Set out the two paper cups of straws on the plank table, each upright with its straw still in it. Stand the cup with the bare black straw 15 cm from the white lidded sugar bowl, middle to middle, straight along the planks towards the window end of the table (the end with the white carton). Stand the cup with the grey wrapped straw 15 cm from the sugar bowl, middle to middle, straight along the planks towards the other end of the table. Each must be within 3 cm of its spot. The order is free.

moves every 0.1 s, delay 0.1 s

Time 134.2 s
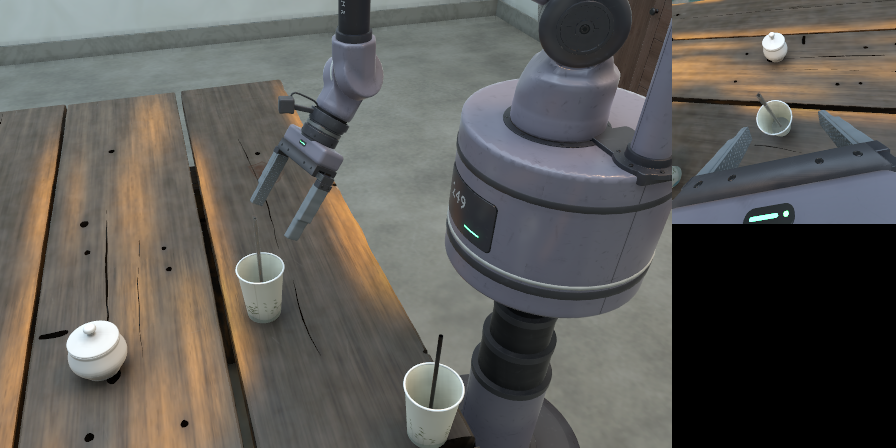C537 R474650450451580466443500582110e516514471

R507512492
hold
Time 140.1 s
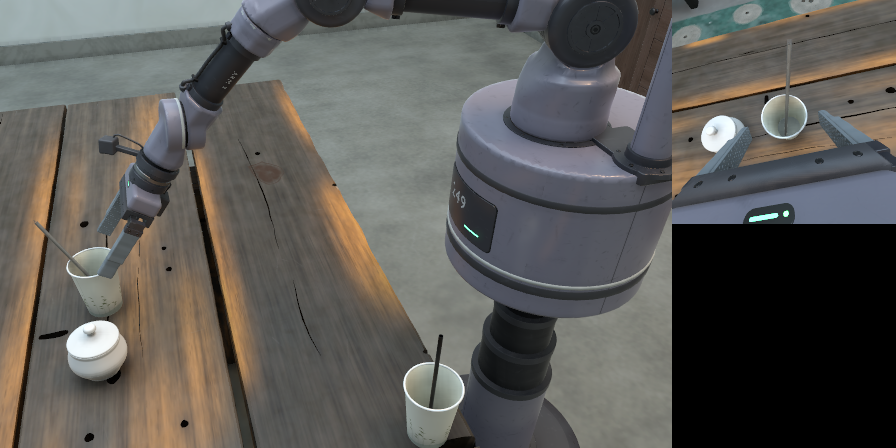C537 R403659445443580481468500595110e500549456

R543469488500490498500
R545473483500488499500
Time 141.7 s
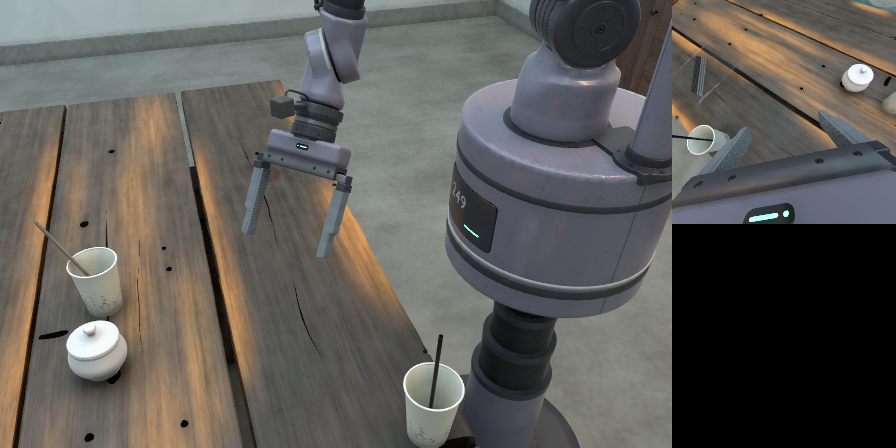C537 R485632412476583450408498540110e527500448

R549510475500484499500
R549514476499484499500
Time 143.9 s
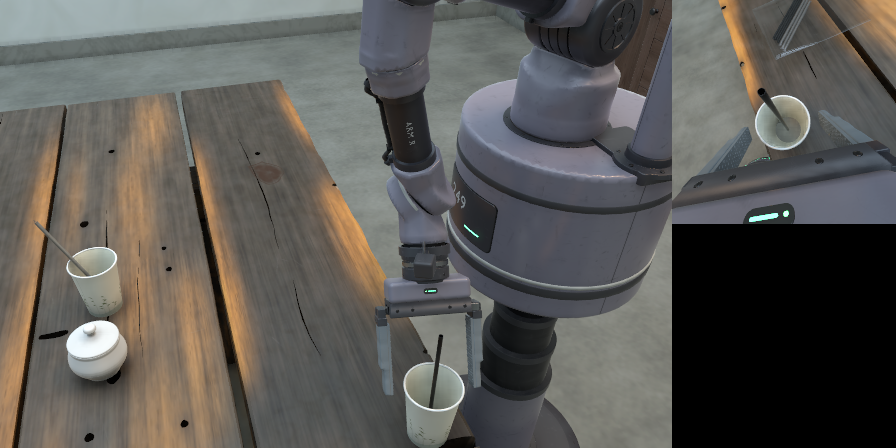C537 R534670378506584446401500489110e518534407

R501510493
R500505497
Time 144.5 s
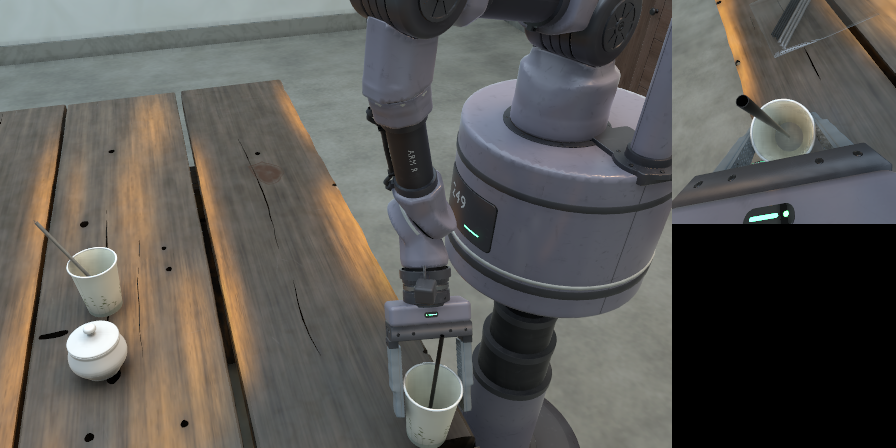C537 R534675375506584446401500490081e519539403

hold
R498491500
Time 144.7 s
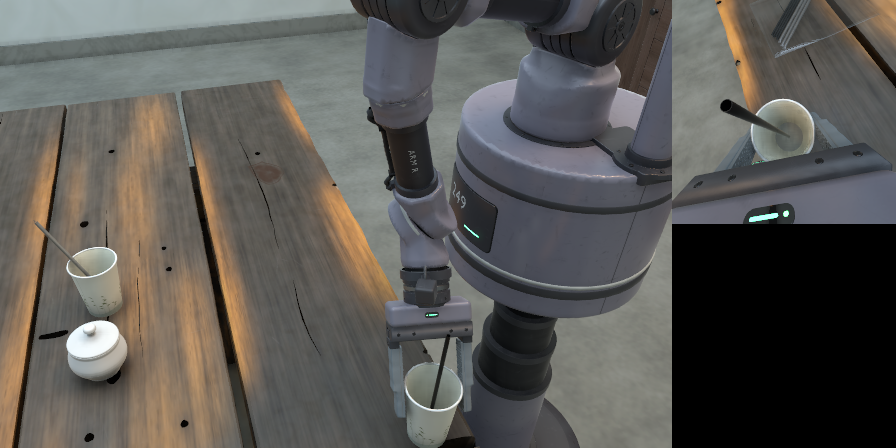C537 R534675375506584446401500490080e519539403

R496482500
R493481500
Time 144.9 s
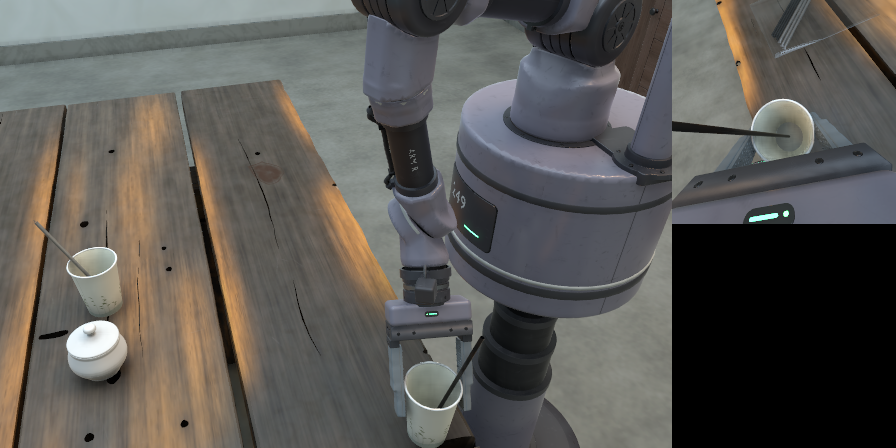C537 R534673375506584446401500489079e519537404

R490485500
R492492499
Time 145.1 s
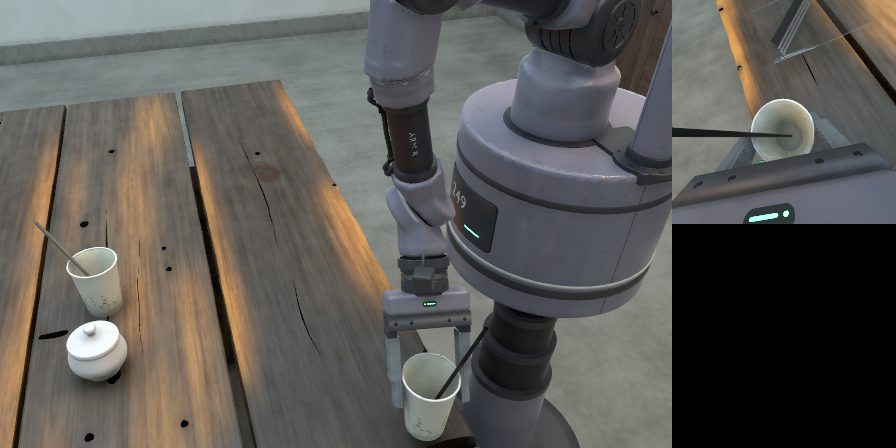C537 R532669375506584446401500490079e520533405

hold
hold
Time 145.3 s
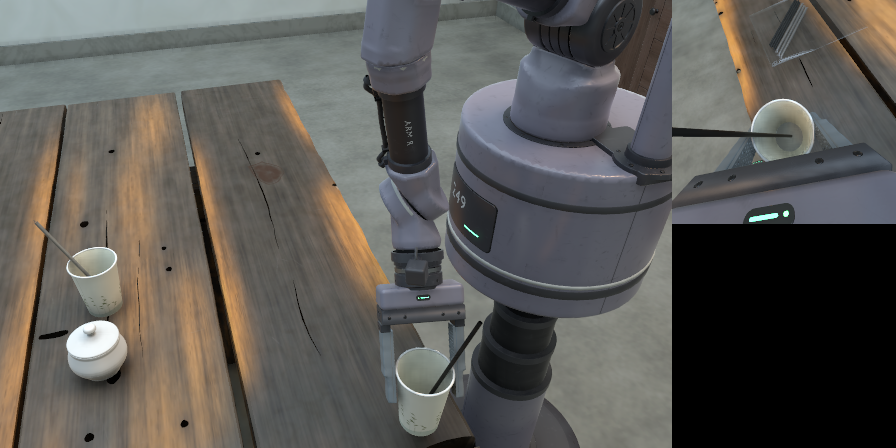C537 R530667375506584446401500490079e520530407

hold
R490499500500502500500
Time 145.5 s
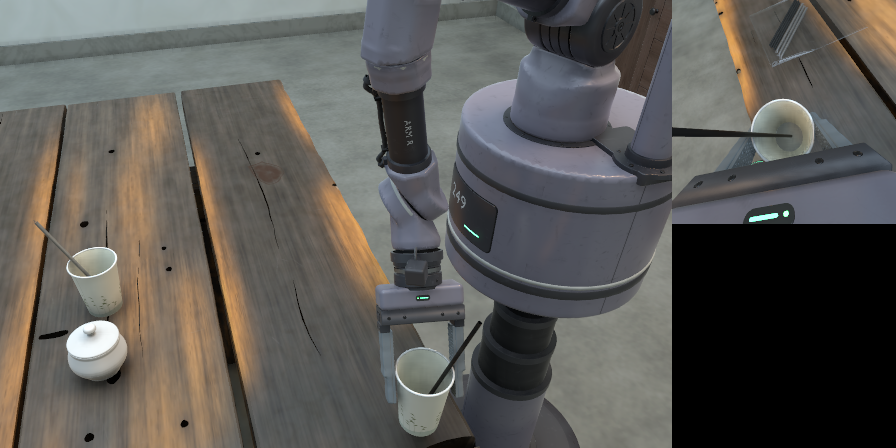C537 R530667374506584446401500489079e520530407

R479498499500503500500
R466497499500505500500
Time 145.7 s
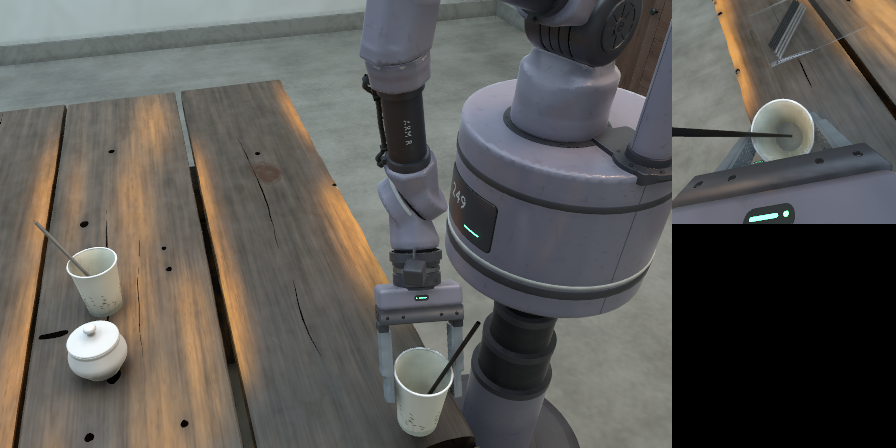C537 R529667374505584446400500491079e520530407

R455496498500508501500
R449496498500511501500
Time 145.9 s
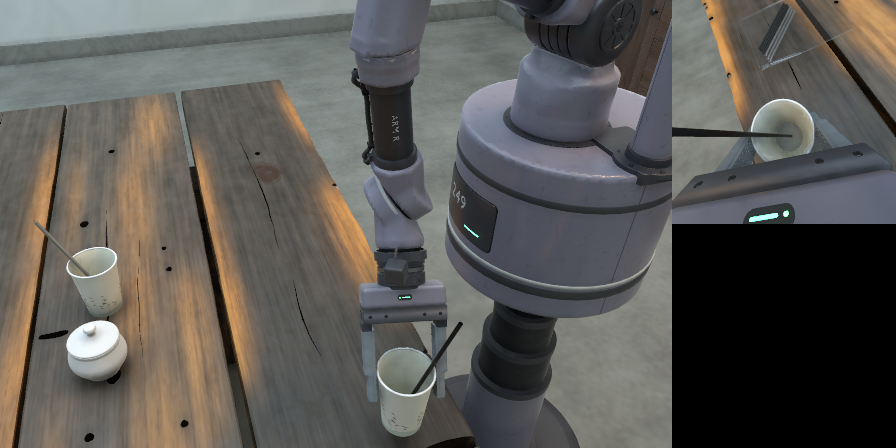C537 R522666374504584446400501494079e518529410

R447496498500512500500
R446497498500513500500
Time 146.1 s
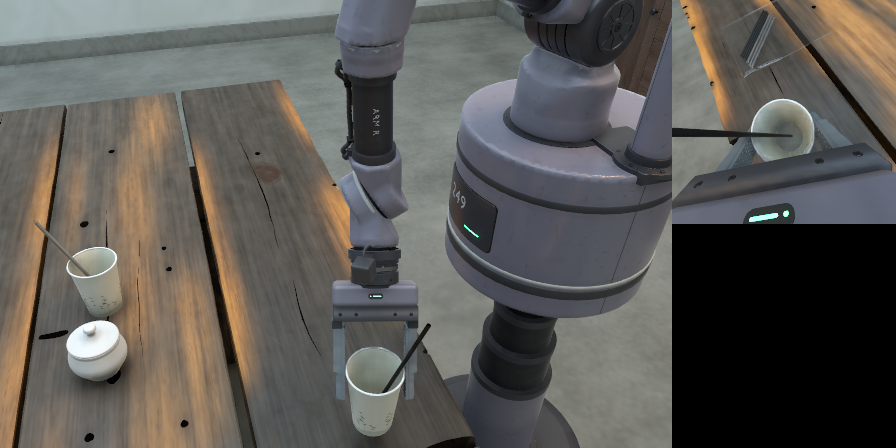C537 R511665373499584445400500502079e517529414

R445498498500514501500
R445498499500514501500
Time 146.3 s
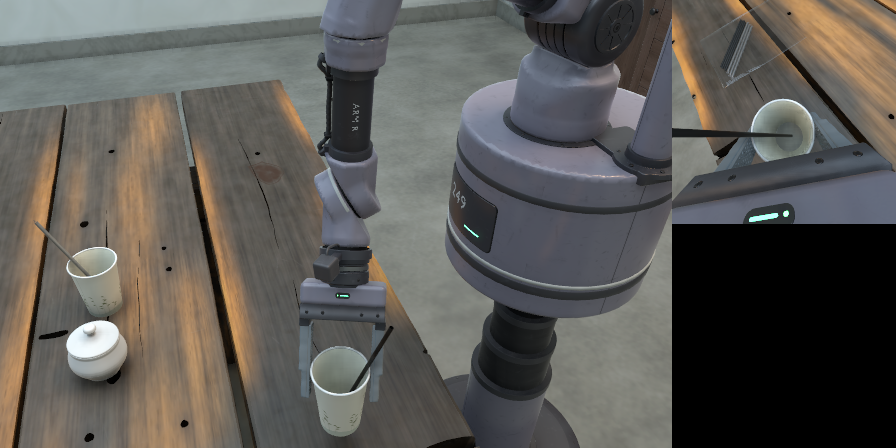C537 R499665373495584446401501511079e515529416

R445498499501515501500
R444499498501515501500
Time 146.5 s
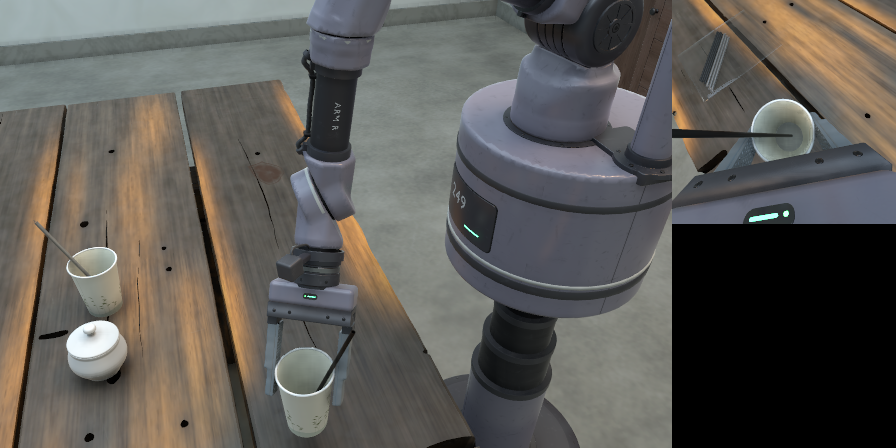C537 R487664372489584446402501521079e513530418

R445499498500515501500
R445499498500515501500
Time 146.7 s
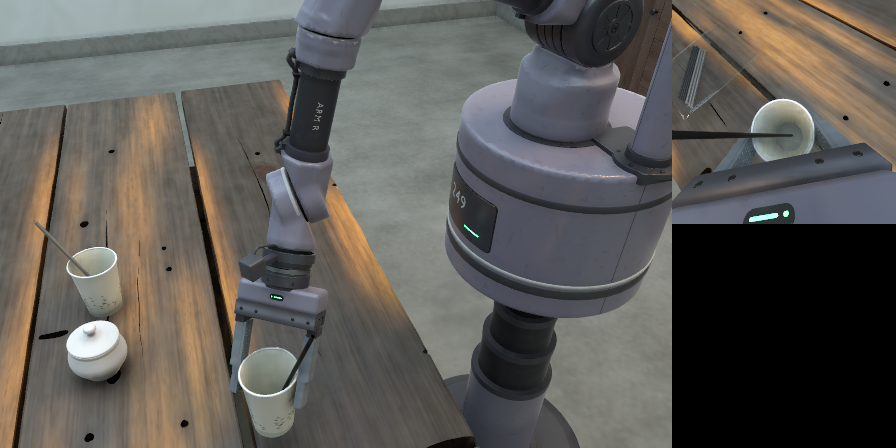C537 R475664372483584449405501532079e512532419

R445500499500515501500
R444501498500515501500
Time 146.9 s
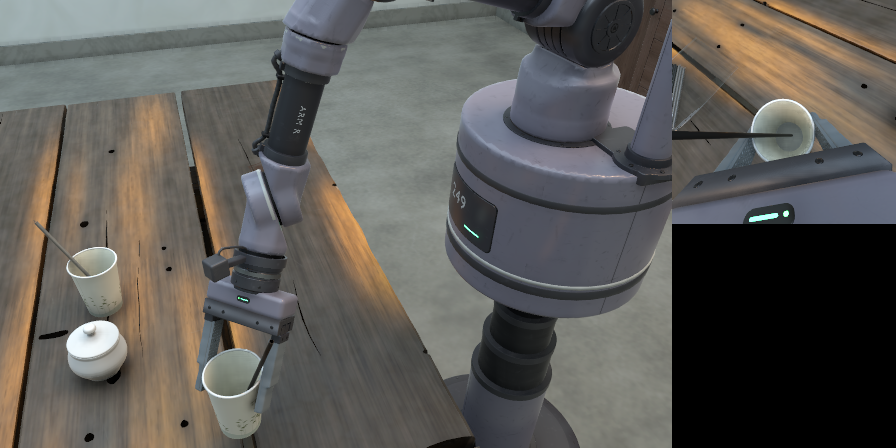C537 R463664372478584451409501542079e510535420

R444501498500514501500
R445501498500513501500
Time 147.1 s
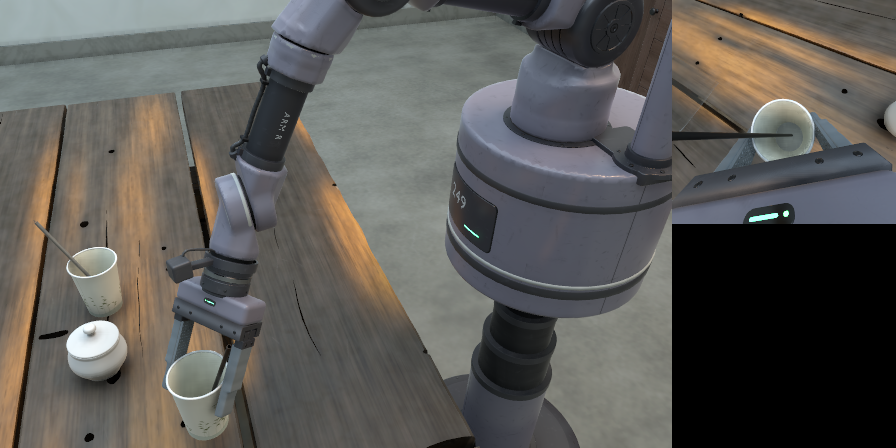C537 R451664371472584453415501552079e509540420

R447501498500511501500
R451503497500510501500
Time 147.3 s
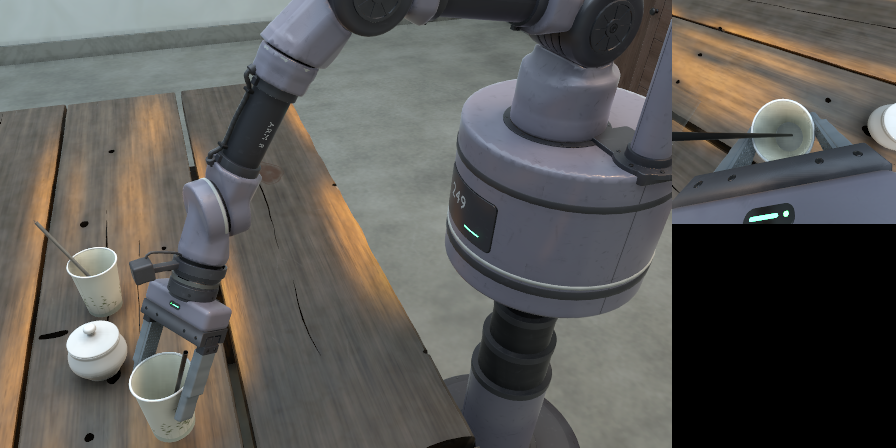C537 R439665371468584456420501560079e507546420

R455505498500508501500
R463509498500505501500
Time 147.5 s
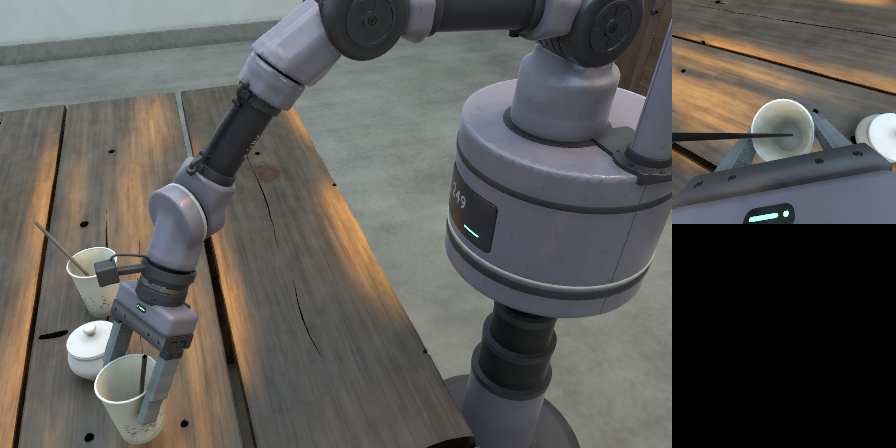C537 R428665370465584459425501566079e506553421

R471513498500503501500
R482516498
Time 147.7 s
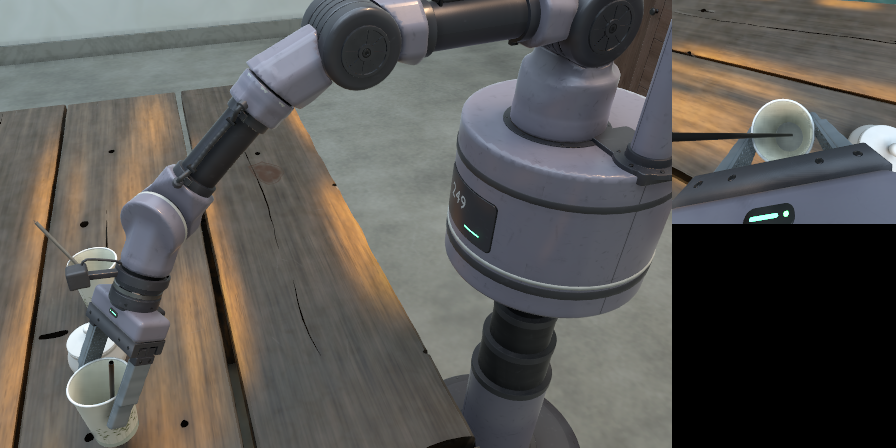C537 R420667370464584460427501568079e505563421

R491518498
R496516499
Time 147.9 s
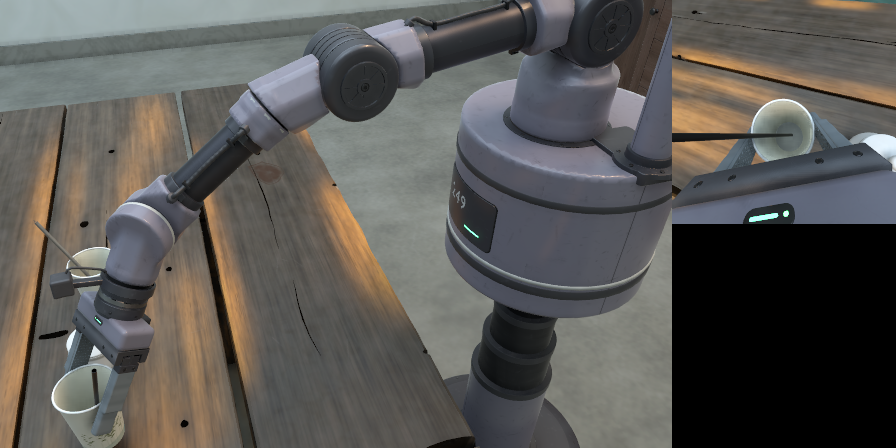C537 R415670370463584461428501569079e505573422

R499512499500500501531
hold
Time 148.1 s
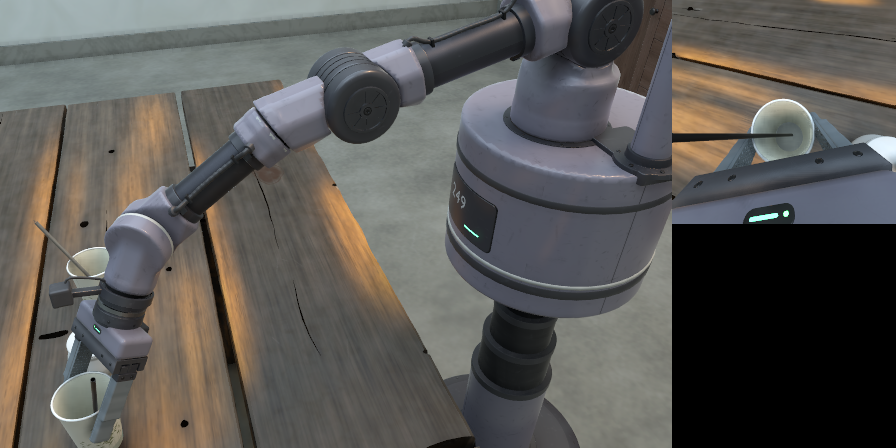C537 R414673370463584461428501569079e506580423

R500502499
hold
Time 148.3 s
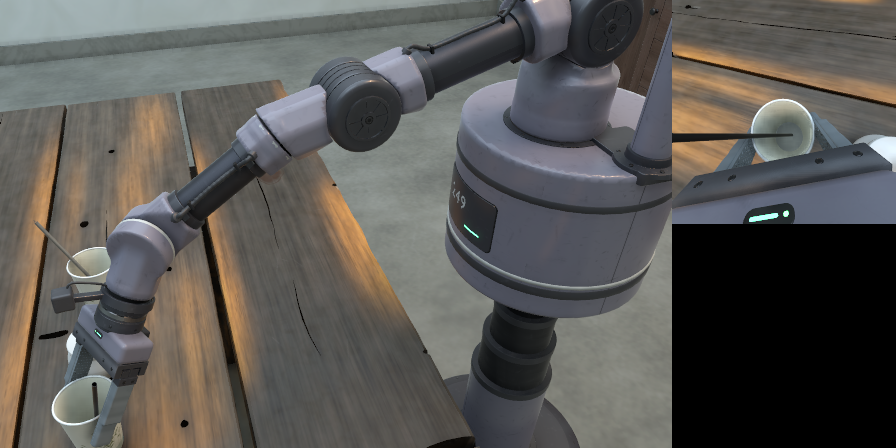C537 R414675370462584461428500569085e506582423

hold
hold
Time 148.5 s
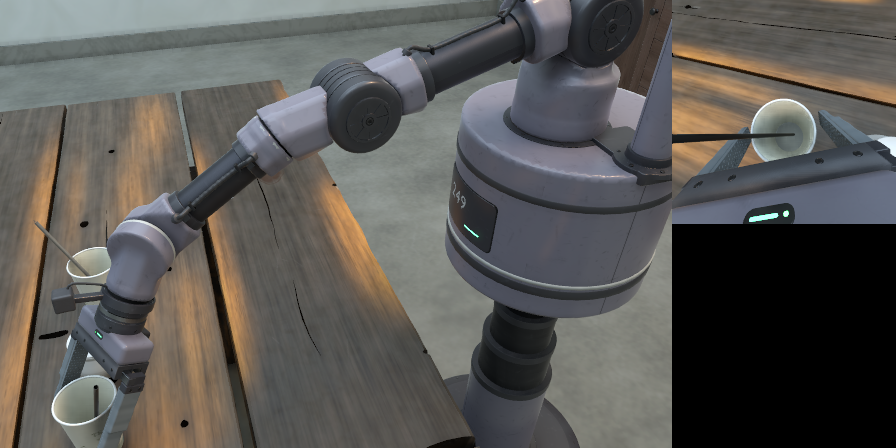C537 R414675370462584461428500569110e507582423

hold
hold
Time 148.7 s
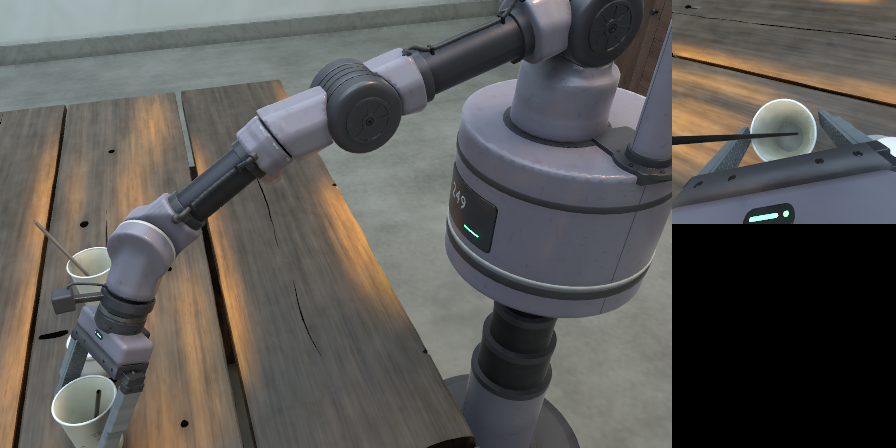C537 R414675370462584461428500569110e507582423

hold
R504492504
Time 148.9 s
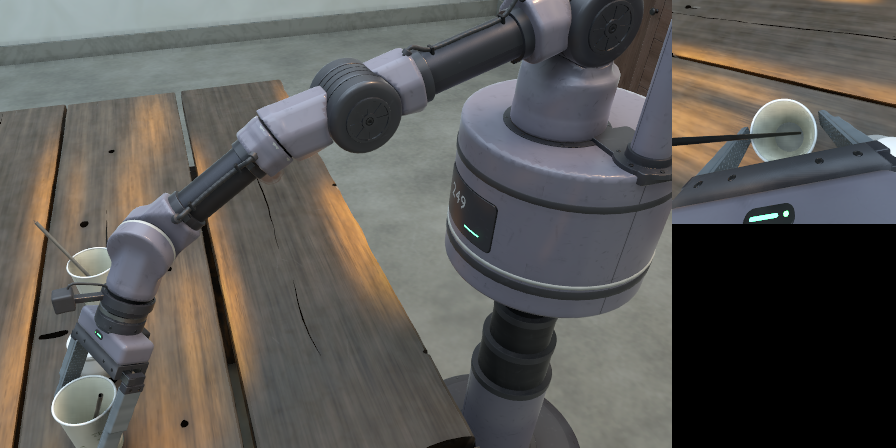C537 R414675370462584461428500569110e506582423

R508482508
R513470513
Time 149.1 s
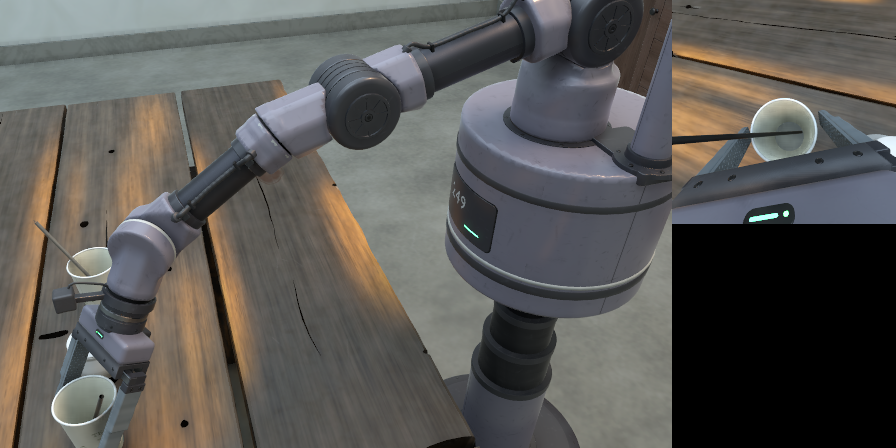C537 R415674370462584461428500569110e506578422

R518463518
R520458521
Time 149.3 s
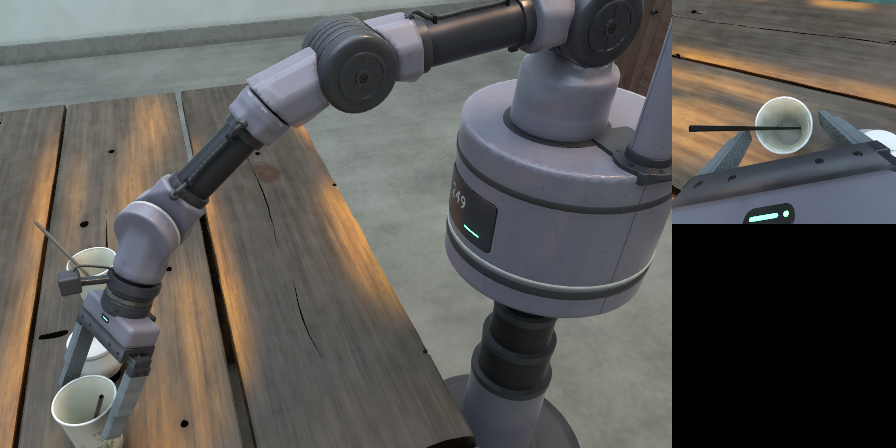C537 R417668373462583460428500570110e504564423

R521457521
R521458520
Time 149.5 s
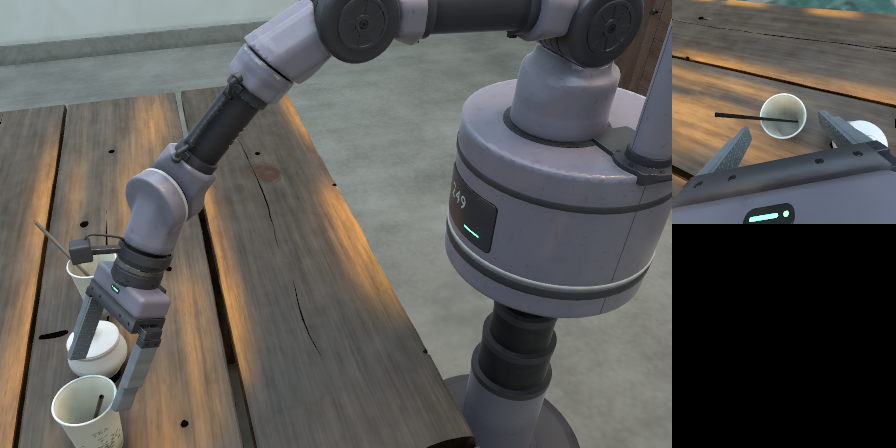C537 R421659377461583461428500570110e505550425

R520460518
R516469514
